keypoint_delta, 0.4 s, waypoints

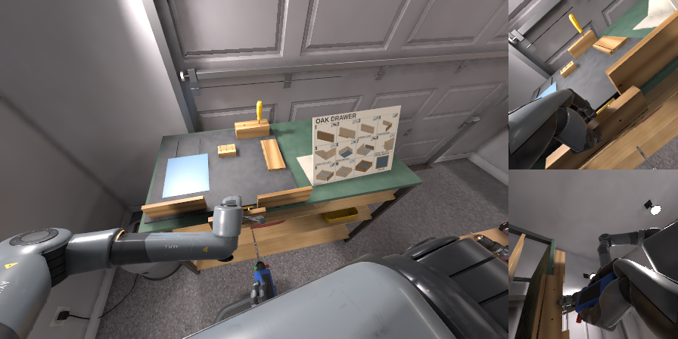R 29 632 77, -19 -8 98, -80 -57 -20, 37, tips 17 20 123, 26 71 125, 6 76 124, -14 68 122. L -63 604 296, 1 100 -1, 13 -1 -99, 11, tips 17 -34 123, 25 -62 124, 6 -61 124, -14 -60 121. Base. Camera 635, 0 75 66, 100 0 0

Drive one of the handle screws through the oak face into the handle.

R500499500488492497512509503t506543483i498469489m500480491r499500500 L500499503498501510501501488t506459477i498526488m500514493r499506498 B500500500
